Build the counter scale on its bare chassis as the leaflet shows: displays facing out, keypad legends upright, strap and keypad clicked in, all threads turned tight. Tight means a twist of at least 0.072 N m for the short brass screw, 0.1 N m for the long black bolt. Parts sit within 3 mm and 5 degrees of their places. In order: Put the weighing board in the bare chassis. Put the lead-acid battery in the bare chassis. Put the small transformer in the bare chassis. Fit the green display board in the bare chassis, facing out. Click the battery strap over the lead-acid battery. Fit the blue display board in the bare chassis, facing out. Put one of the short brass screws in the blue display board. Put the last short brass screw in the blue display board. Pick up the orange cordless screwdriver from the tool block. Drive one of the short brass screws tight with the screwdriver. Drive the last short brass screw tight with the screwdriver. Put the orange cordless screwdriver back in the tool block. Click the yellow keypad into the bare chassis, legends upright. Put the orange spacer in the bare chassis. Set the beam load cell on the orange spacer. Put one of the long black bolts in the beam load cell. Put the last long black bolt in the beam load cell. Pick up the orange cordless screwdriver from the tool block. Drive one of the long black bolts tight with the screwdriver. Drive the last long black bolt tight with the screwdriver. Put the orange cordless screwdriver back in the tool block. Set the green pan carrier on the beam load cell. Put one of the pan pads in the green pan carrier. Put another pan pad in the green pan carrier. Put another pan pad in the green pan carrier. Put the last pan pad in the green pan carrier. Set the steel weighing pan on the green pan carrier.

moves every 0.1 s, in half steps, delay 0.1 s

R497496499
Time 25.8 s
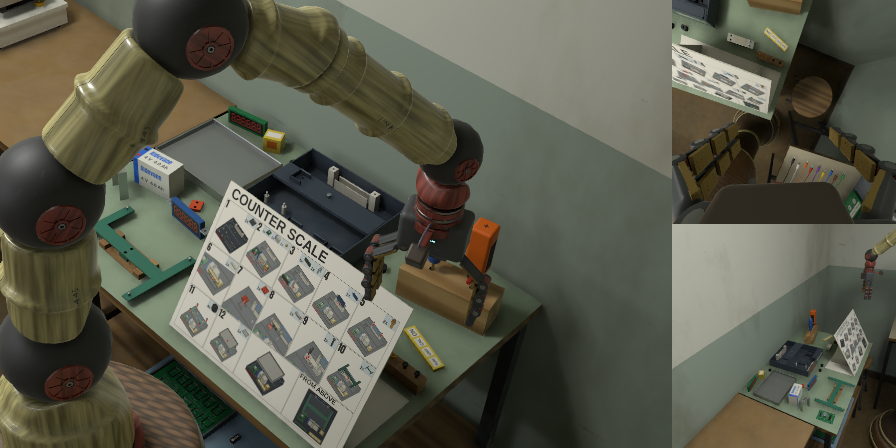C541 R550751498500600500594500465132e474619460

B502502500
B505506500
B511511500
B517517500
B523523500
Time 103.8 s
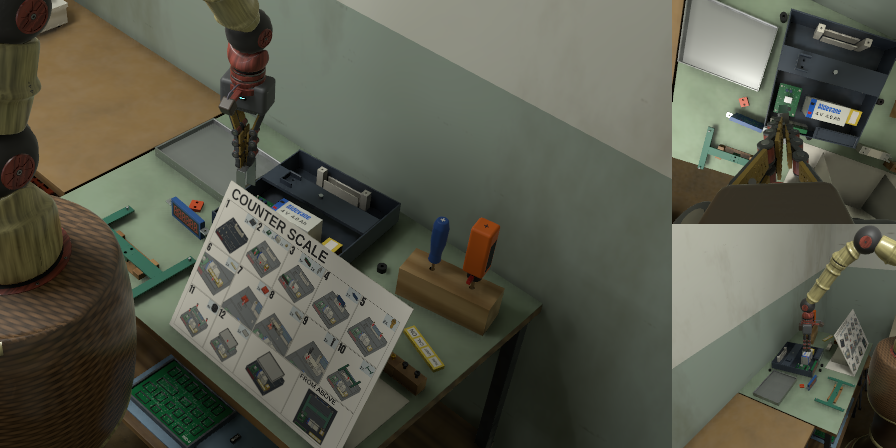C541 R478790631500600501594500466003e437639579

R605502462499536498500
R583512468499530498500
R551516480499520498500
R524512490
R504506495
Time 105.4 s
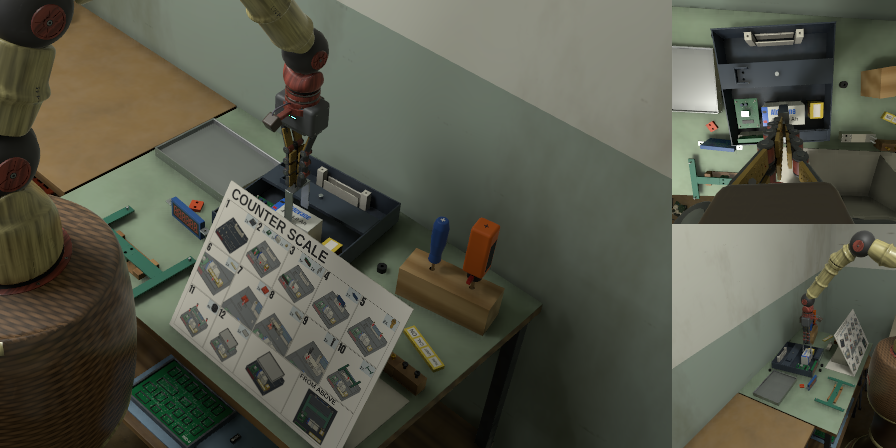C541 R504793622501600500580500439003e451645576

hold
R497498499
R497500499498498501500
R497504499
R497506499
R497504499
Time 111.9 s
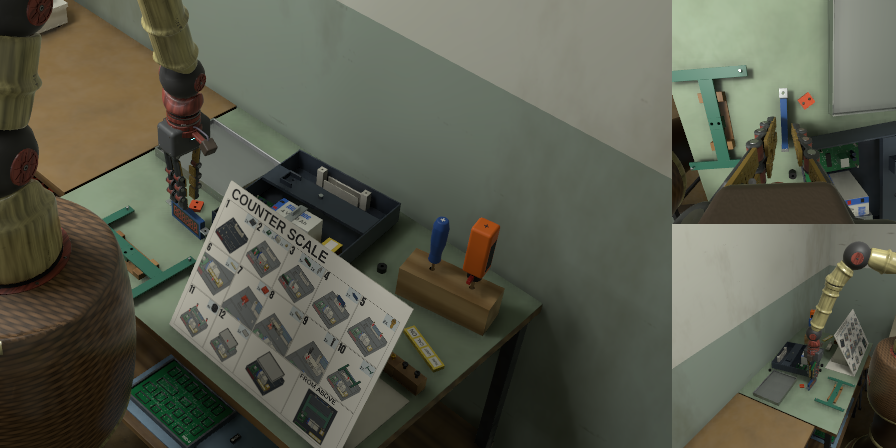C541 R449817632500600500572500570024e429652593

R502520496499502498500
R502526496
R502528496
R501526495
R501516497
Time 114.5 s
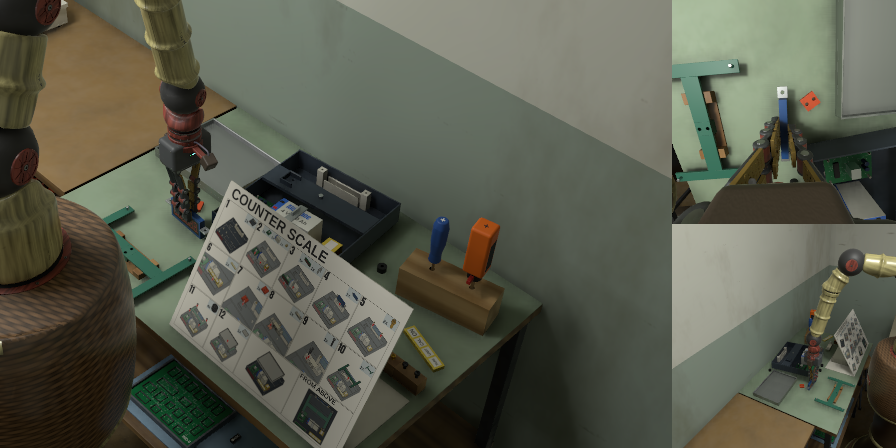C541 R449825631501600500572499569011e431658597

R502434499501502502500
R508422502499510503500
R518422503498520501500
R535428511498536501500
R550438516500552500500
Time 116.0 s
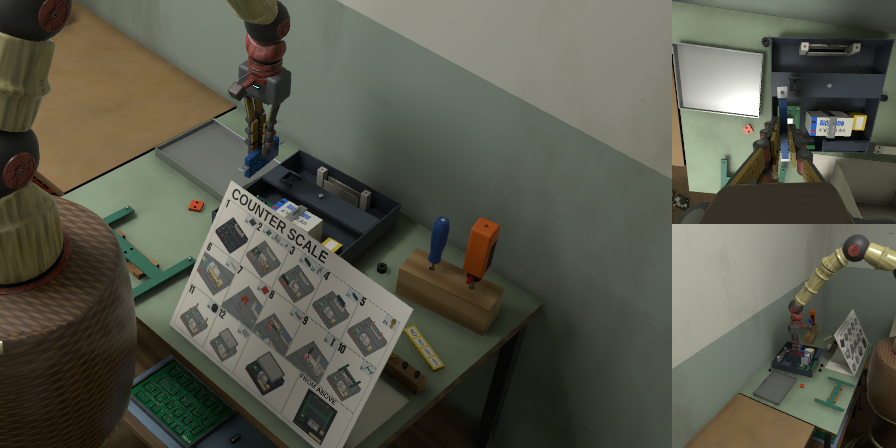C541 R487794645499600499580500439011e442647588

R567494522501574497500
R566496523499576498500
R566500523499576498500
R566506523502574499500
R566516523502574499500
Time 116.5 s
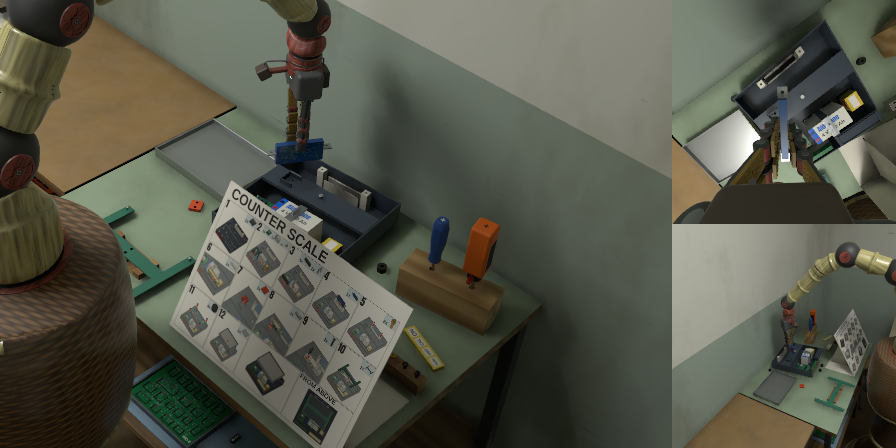C541 R503794651499600499530499405011e451655591

R567526522502576499500
R566536523501576497500
R563542523501572497500
R554544519501562497500
R542540514502550499500
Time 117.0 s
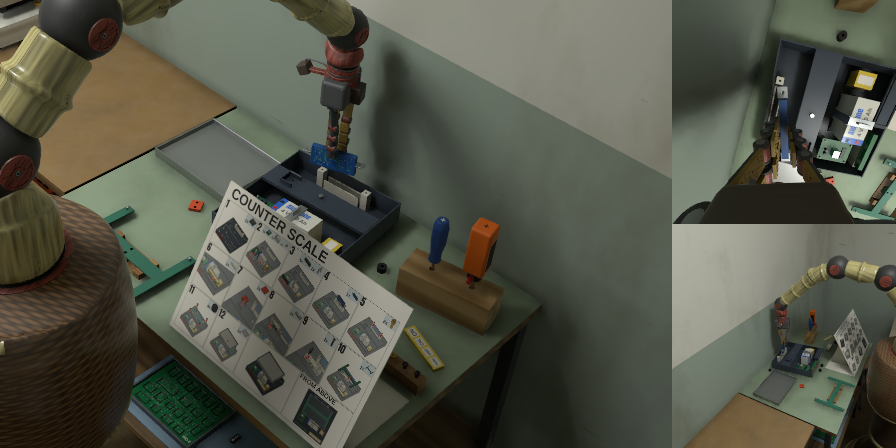C541 R523804658499600499458499409011e462670596

R524530509502532499500
R511518503501516497500
R500506500
hold
R496496498
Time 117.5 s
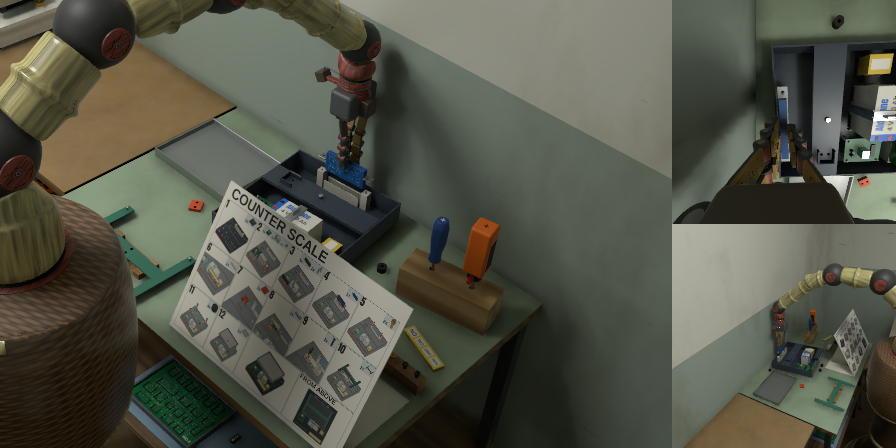C541 R528810660499600499440499420011e467680598

hold
R499498498
hold
hold
R496498500
R496504500
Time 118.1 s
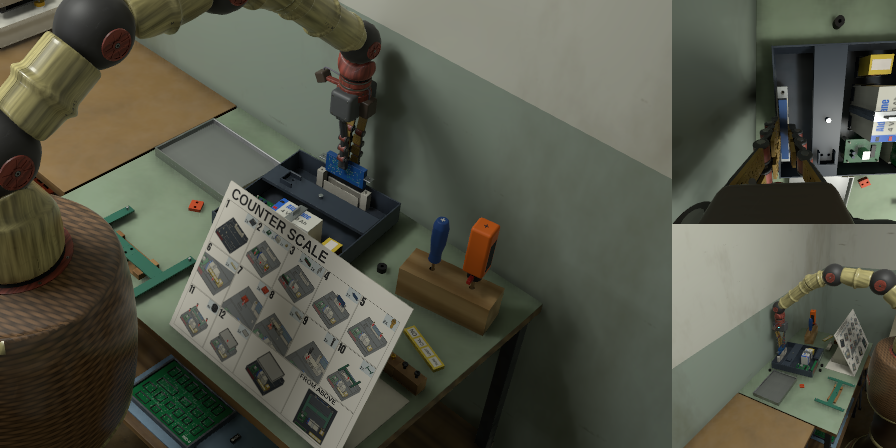C541 R528810660499600499440499420011e467680598

R497510499501500502500
R497514499
R499516498
R496518498
R496520498
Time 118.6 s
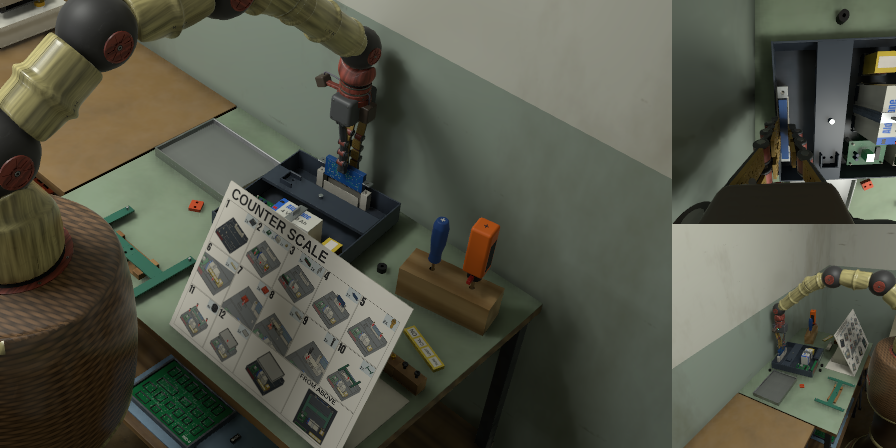C541 R528814660498600500440499420011e468683599

R496518498
R496512498
R499504498
hold
hold
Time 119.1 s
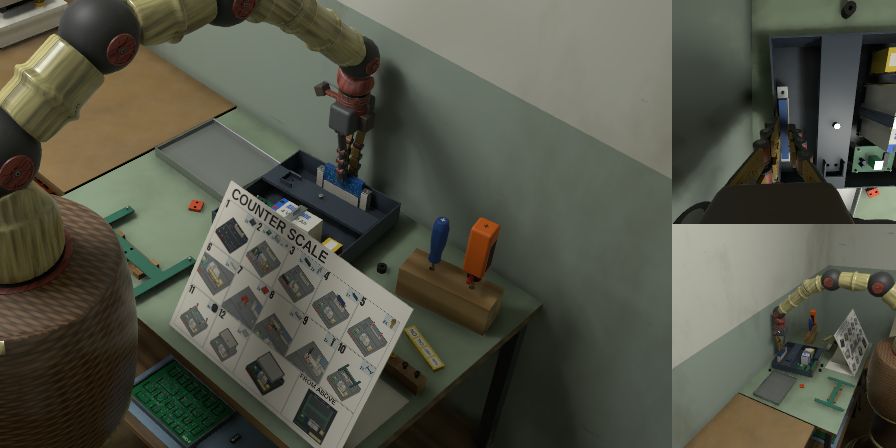C541 R528819660499600500440499420011e468686600

hold
hold
R495496499
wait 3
R496496498
R496496498500500500510
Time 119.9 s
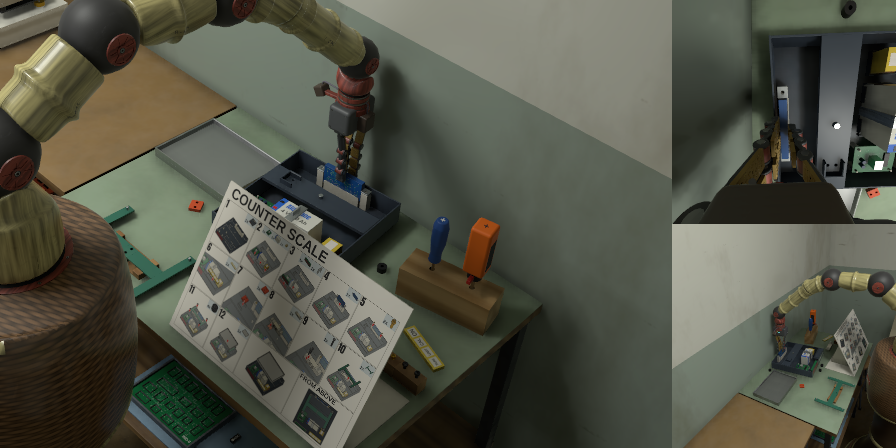C541 R528819660499600500441499420011e468686600

R496496498500500500509
hold
hold
hold
hold
R496494498
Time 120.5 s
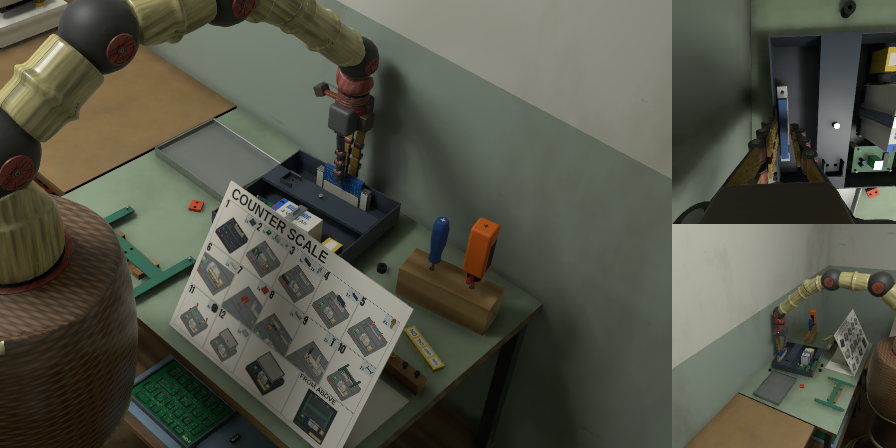C541 R528819660499600500441499420020e468686600

R497484499
R498472497
R500456488
R501450471
R505458443
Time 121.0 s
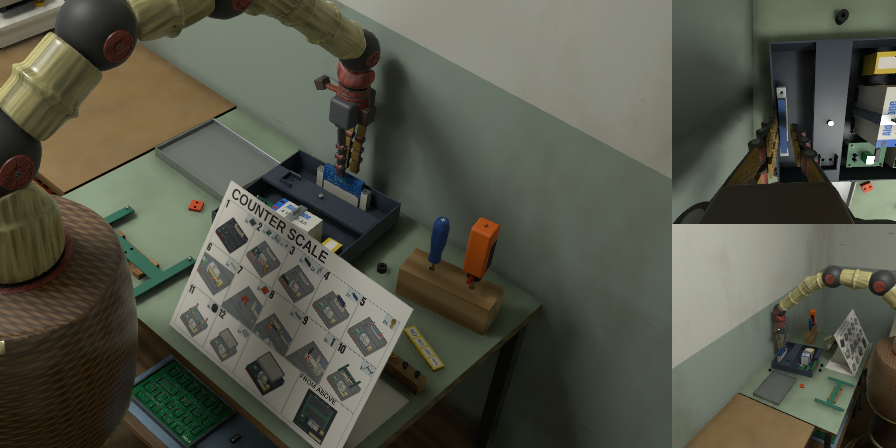C541 R528813658499600500441499420020e468682599

R511474414500498500500
R515494390500496500500
R517506375
R519512369497496499500
R519512369
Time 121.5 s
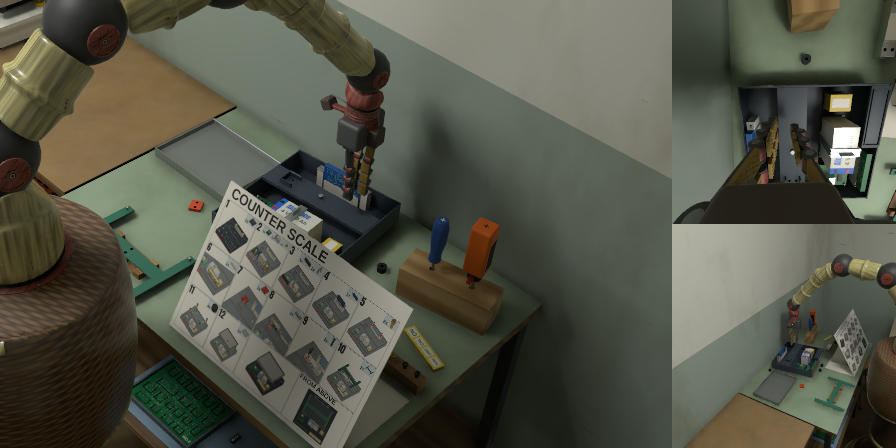C541 R531810636499600501442500419020e470670586

R517512370499496498500
R516512369
R517510370500496500500
R519510369
R519510369497496499500
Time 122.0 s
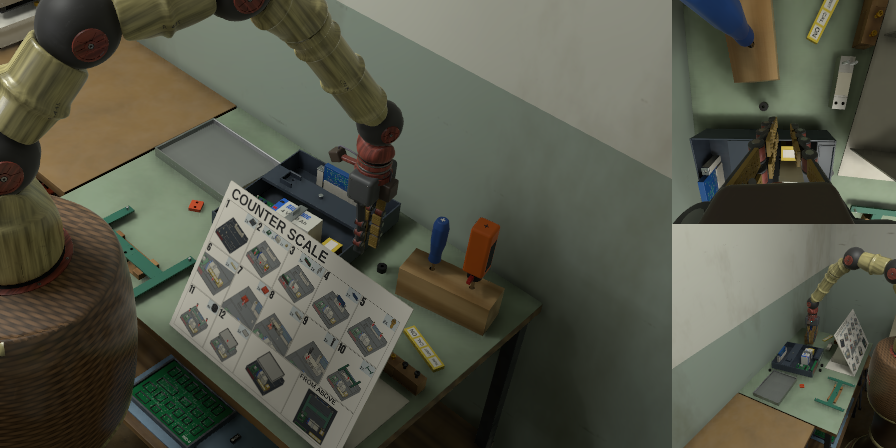C541 R537814598499600501445500416020e475665569

R517512370
R517512370499496498500
R517510370
R517508377497498499500
R514508393497498499500
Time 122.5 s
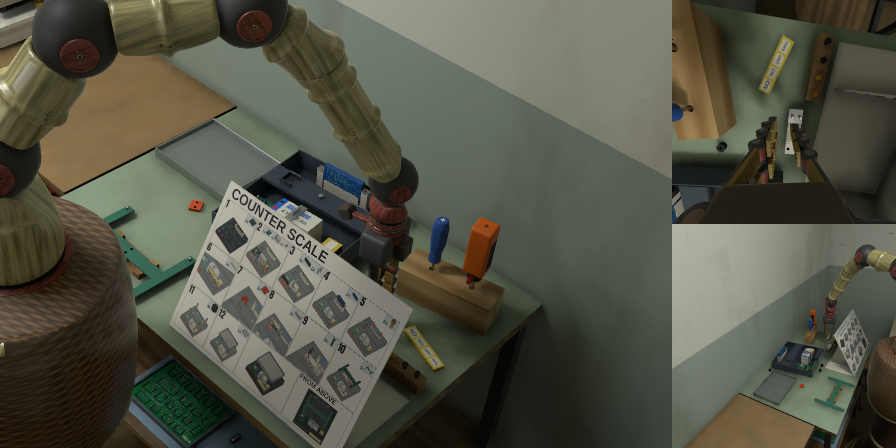C541 R543818564500600501447501415020e481664550

R509506422
R505502450
R502498476
hold
hold
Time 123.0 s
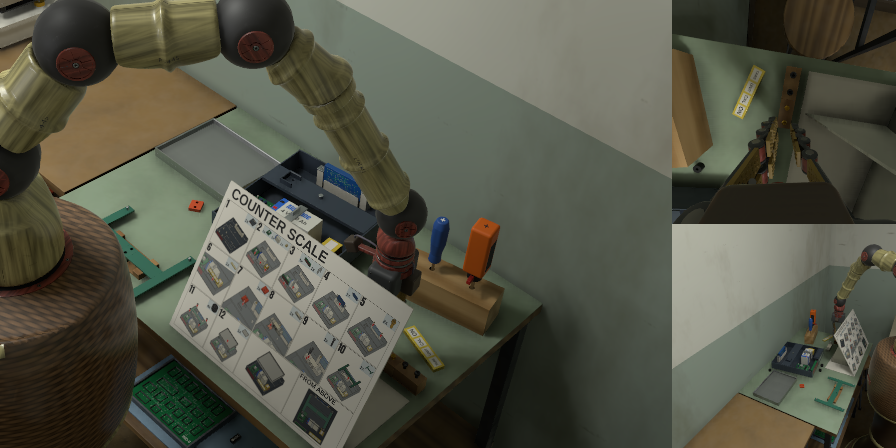C541 R545820549500600500448500414020e483665540

hold
R496504500
R494510501
R493520500
R494522501
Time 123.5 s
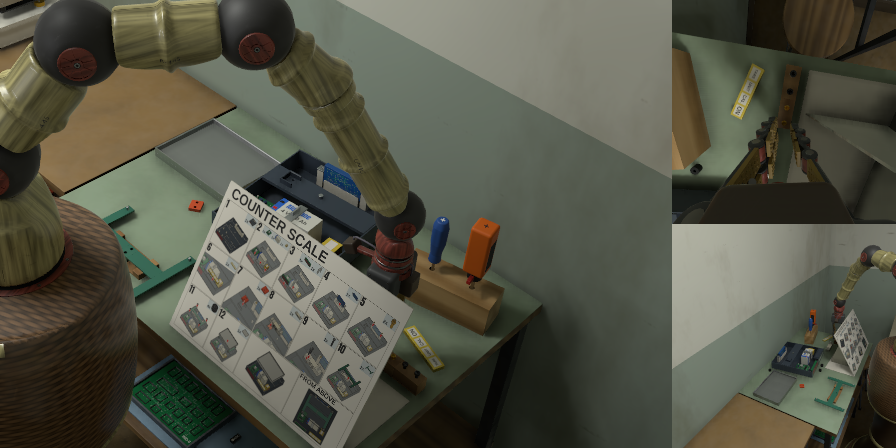C541 R544821549500600500448500415020e484666540

R493520500
R497512499
hold
R497498499
R497496499499502498480
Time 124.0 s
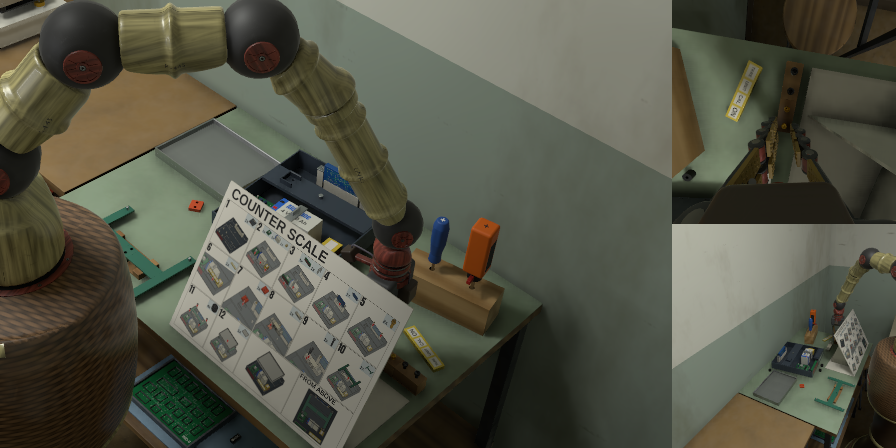C541 R544826550500600500448500415020e485670541

hold
R497496499500500500500
hold
hold
hold
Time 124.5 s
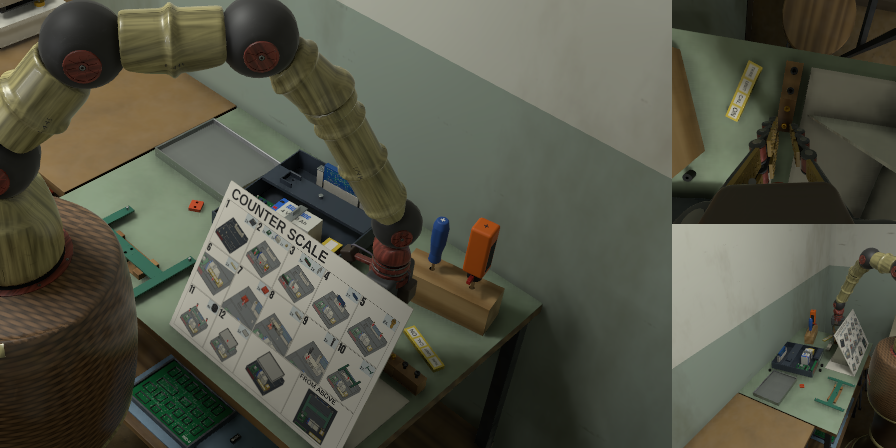C541 R544826550500600500448500415018e485669541

hold
hold
hold
hold
hold
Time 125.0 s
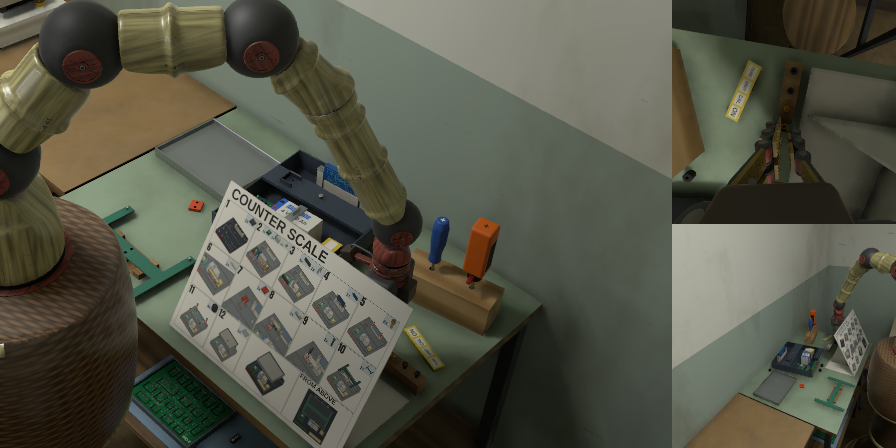C541 R544826550500600500448500415007e485670541

hold
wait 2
R497486499
R497472499
R497450499
R496434500
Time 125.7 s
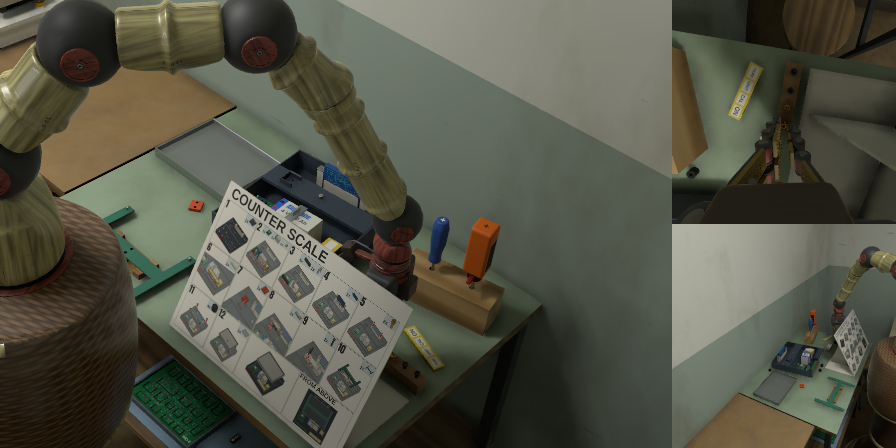C541 R544823550500600500448500415007e484668541

R493426511
R490432530500498500500
R483450560500496500500
R477470589500494500500
R470486609501494502500
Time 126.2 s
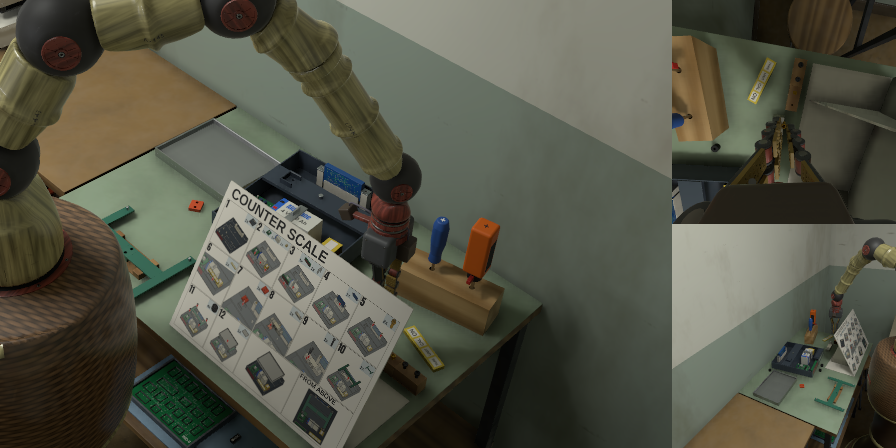C541 R542808559501600500449500414007e477656544

R468492618501494502500
R466494621501494502500
R466494621502494499500
R466494621502492499500
R466494621503492501500
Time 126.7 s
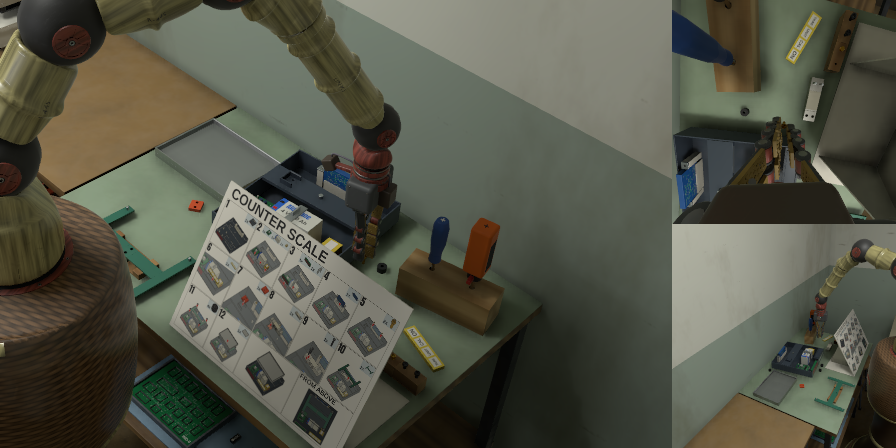C541 R534807590501600499454499411007e472656561

R466494621503494501500
R467494623503494501500
R467494623500492500500
R467496623500492500500
R467494623503494501500
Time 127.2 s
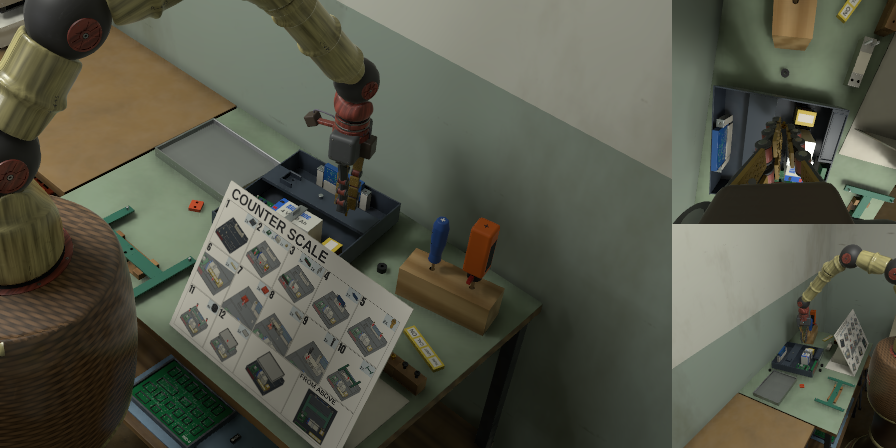C541 R526806623500600498461498408007e467660578

R466494621503494501500
R468492620502494499500
R467496619502494499500
R469502610503494501500
R472512597503494501500
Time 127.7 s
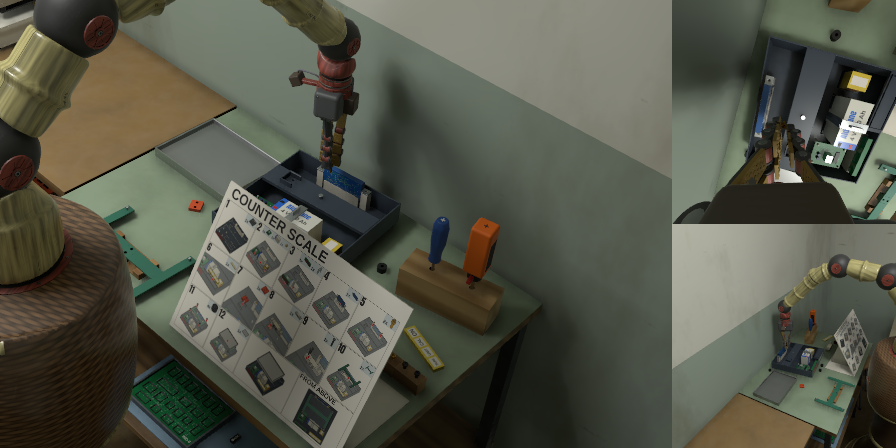C541 R519806652500600498465498406007e461669595

R481524568
R488536542502496499500
R493536516
R497524502
R499508498
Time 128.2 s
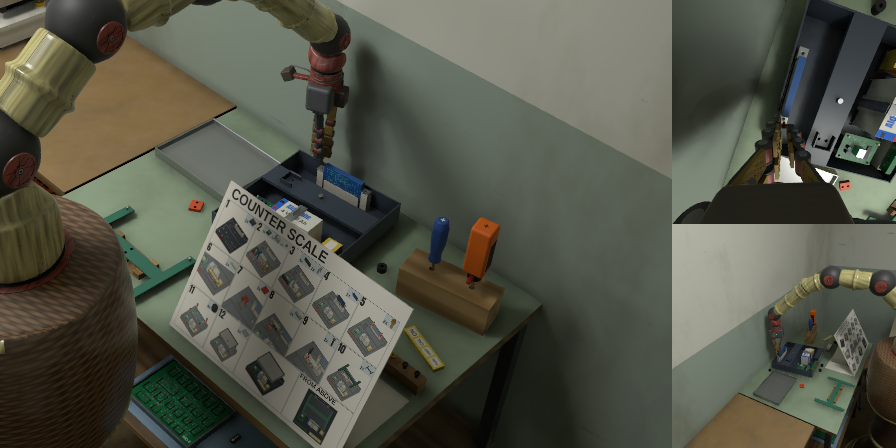C541 R514814669500600498469498405007e460680605

hold
hold
hold
R498500497502502499500
R500502496503502498500
R500506496503500498500
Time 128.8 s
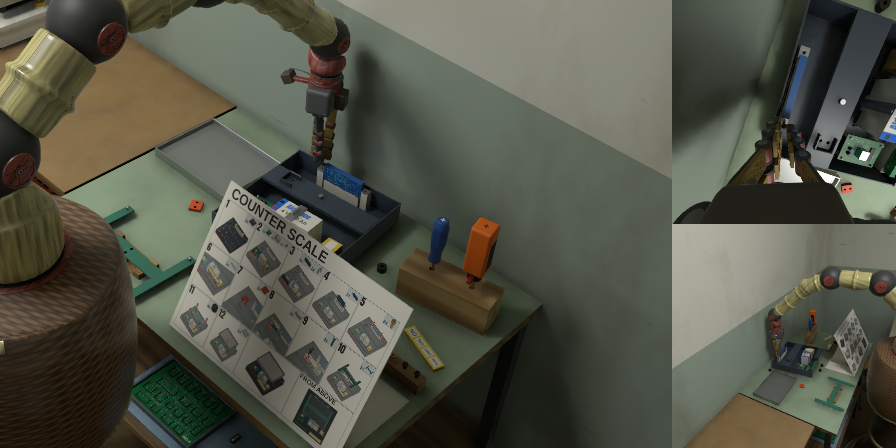C541 R515815669500600499469499405007e460681605

R499508498503500498500
R497510499
R497506499
hold
hold
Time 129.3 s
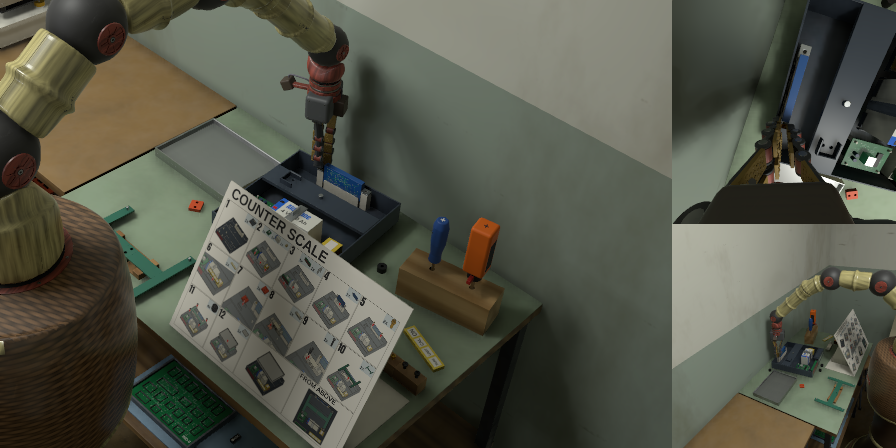C541 R515818669501600501468502405007e461682604

R496496498
hold
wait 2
R497498499
R497500499
R496502498
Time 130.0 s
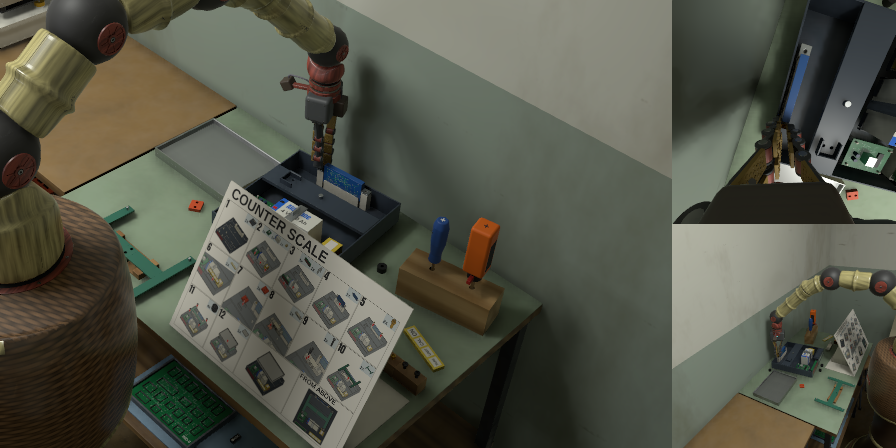C541 R515818669501600501468502405007e461682604

R498502497
hold
R497496499
hold
hold
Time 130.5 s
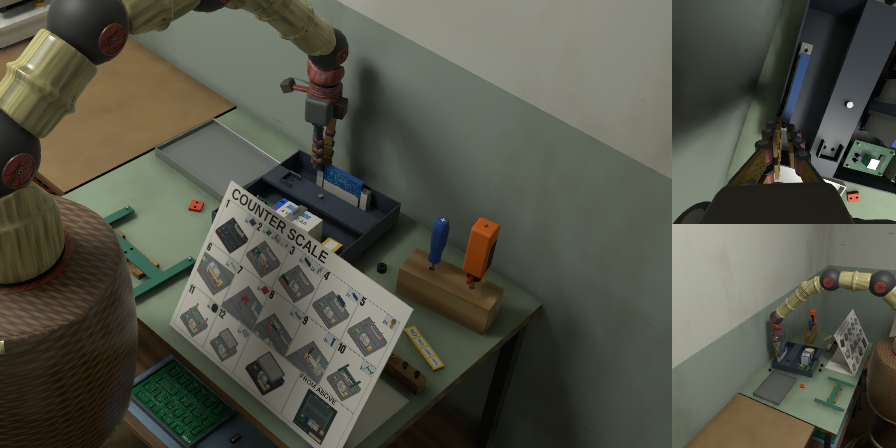C541 R515820669501600501468502405007e461683605

R497494499500500500510
R497494499500500500509
hold
hold
hold
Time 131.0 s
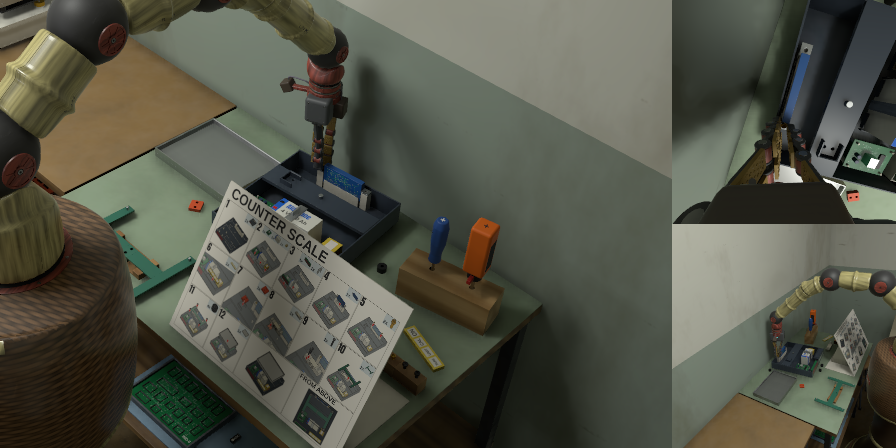C541 R515819669501600501468502405008e461683605

hold
R498492497
R498482497
R498468489500500500504
R503456477
